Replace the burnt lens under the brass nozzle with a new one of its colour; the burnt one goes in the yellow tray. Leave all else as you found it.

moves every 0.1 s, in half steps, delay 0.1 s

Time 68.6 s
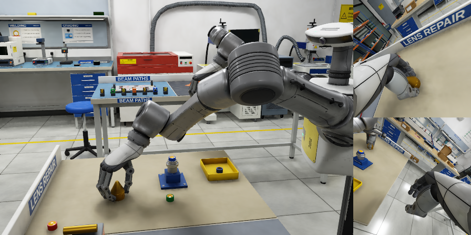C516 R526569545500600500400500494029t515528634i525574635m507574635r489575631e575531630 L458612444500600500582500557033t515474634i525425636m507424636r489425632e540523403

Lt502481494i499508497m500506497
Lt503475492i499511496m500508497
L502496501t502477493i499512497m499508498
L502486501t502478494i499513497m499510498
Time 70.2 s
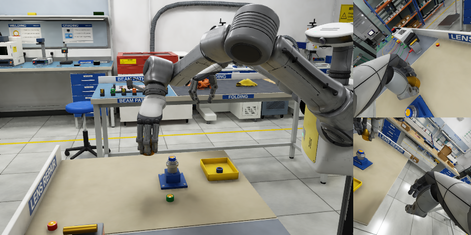C516 R526569545500600500400500494029t515528634i525574635m507574635r489575631e575531630 L481583458499600501502500600029t515471634i525428635m507424636r489431631e542504424

L571520543499450498500t502474491e514460588
L542532523499468498500t502475492i498514496e508474575
L517532509499482498500t502475492e502488556
L504522499t502475492e494502529
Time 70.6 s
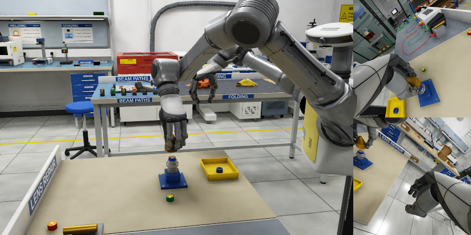C516 R526569545500600500400500494029t515528634i525574635m507574635r489575631e575531630 L495585466499600500468500595029t515471634i526428635m507424636r489431631e546496439

Lt502475492e495504512
Lt502475492
Lt502475492
Lt502475492
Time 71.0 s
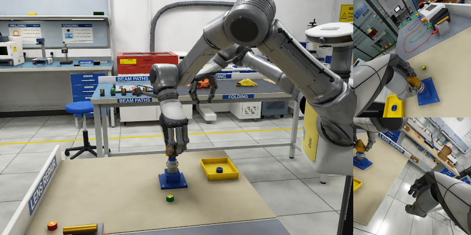C516 R526569545500600500400500493029t515528634i525574635m507574635r489575631e575531630 L495589467500600500463500593029t515471634i526428635m507424636r489431631e545495442

L502506499t502475492
L500516500t502475492
L500520500500502500500t502475492e491510511
L502518499500506500500t502475492
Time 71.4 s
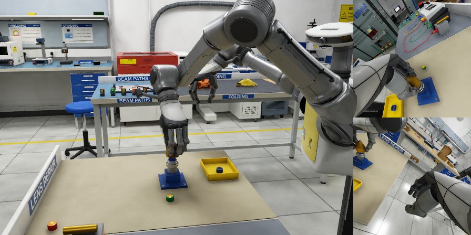C516 R526569545500600500400500494029t515528634i525574635m507574635r489575631e575531630 L495590467500600500463500593029t515471634i526428635m507424636r489431631e545496442

L502514501500514500500t502475492
L504512501500520500500t502475492
L502508501500528500500t502475492
L502510499502538499500t502474492
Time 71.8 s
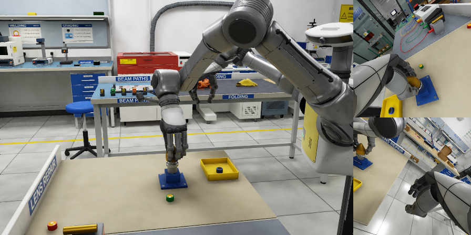C516 R526569545500600500400500494029t515528634i525574635m507574635r489575631e575531630 L495593467500600499471501596029t515471634i526428635m507424635r489431631e544496443

L502510499502548499500t502473492i497515496
L502508499502556501500t503473491
L505500503501570502500t502474491
L505500503500584500500t502474491e508506431
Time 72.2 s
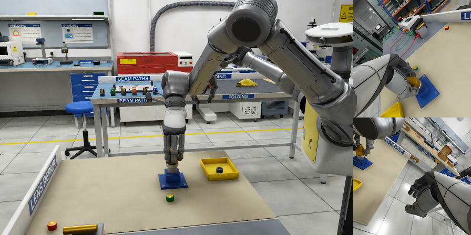C516 R526569545500600500400500493029t515528634i525574635m507574635r489575631e575531630 L495595467501600500502500600029t515471634i525427636m507424635r489431631e546495439

L505500503500598500500t502474491e500534389
L506500500502608499500t502474491m500512496e505548365
L506500500504614501500t502474491i498517494e515562354
L506500500502616501500t502474491
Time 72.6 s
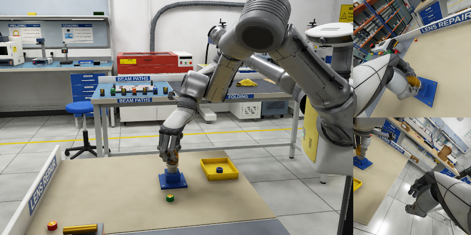C516 R526569545500600500400500493029t515528634i525574635m507574635r489575631e575531630 L496595468501600499563501578029t515471634i524427636m507424635r489431631e548499419

L508500500502614501500t502473491i499516495
L508500498502614499500t502472490
L508500498502616499500t502470490i498517495
L508500498502614499500t502471490m500513497
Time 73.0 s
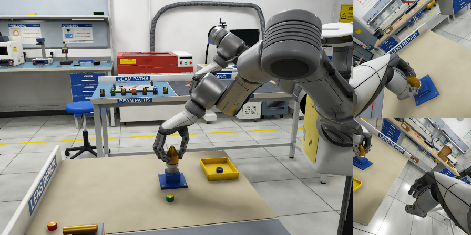C516 R526569545500600500400500493029t515528634i525574635m507574635r489575631e575531630 L497595468501600499600500509029t515471634i525428635m507424635r489431631e556510393

L505500496502604501500t502471490
L505500496502592499500t502472490m500513496
L505500494502584499500t502472491i498517495
L503500495502580499500t502473491e495510497
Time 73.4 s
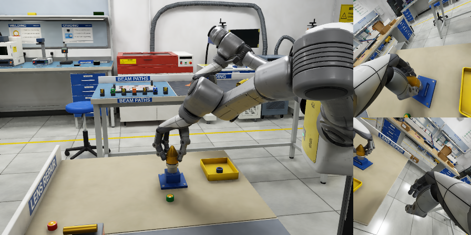C516 R526569545500600500400500494029t515528634i525574635m507574635r489575631e575531630 L498595467500600499580499440029t515471634i525427635m507424636r489431631e564517381

L501500496502578499500t502473491i498516495m500512496e479534494
L501500496500580500500t502474491e463558494
L501500496499590498500t502474491e449568503
L501500496499600498500t502474491
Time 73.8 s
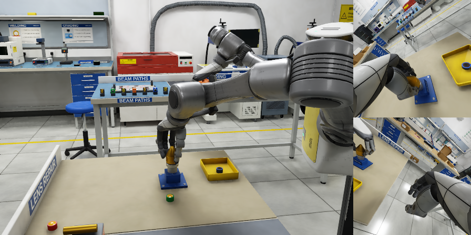C516 R527569545500600500400500494029t515528634i525574635m507574635r489575631e575531630 L498595467499600499536500407029t515471634i525427635m507424635r489431631e562522379

L501500496501608498500t502474491
L499500496501608498500t502474491
L499500498499592498500t502474491e432526560
L499500498499568498500t502474491
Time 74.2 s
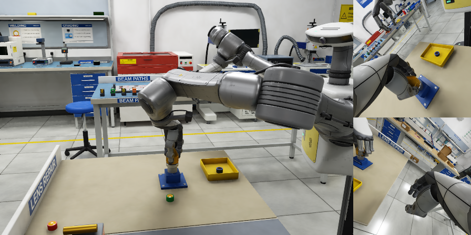C516 R526569545500600500400500494029t515528634i525574635m507574635r489575631e575531630 L497595466499600500465500406029t515471634i525427635m507424635r489431631e549532385

L502498499499536498500t502474491
L502500499499514498500t502473491
Lt502473491
L502498499498500501500t502473491
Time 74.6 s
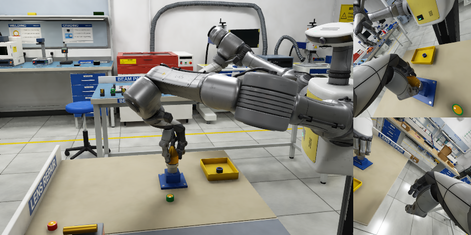C516 R526569545500600500400500493029t515528634i525574635m507574635r489575631e575531630 L497595466500600501438501422029t515471634i525428635m507424635r489431631e543534391

Lt502473491
Lt502473491
L502500499t501481495i498512497m500509498
L502500501500496500500t500494499i500503499m500503499
L502500501500490500500t500501500i500499500m500499500
